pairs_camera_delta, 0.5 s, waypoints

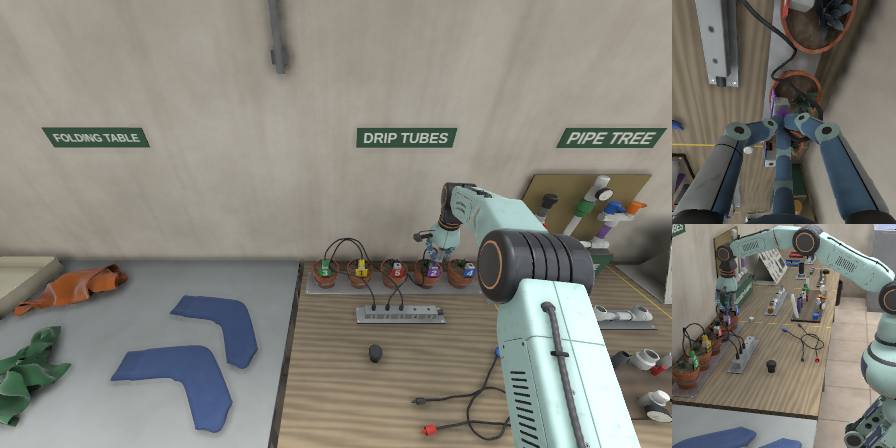R 338 111 829, 5 73 68, 34 -65 68, 3, tips 0 -7 146, 8 4 147, -11 5 146. Base. Camera 1550, 0 -82 -57

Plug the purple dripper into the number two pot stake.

position x=-1 y=+6 z=+6 rotation rx=-0.2 ry=+0.1 rz=+0.0 grip=-3 thumb thumb_x=+0 thumb_y=+4 thumb_z=-2 index index_x=-8 index_y=-4 index_z=-4 middle middle_x=+6 middle_y=-3 middle_z=-3 | base forward=+0 left=+0 turn_left=+0.0
